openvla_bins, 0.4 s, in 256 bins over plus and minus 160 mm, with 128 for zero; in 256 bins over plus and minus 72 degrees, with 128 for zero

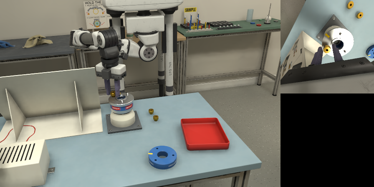R -111 -4 1022, 4 89 45, 91 16 -39, 31. Base. Camera 588, -4 -89 -45

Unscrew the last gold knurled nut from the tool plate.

127 127 128 131 199 163 72 128 128 128
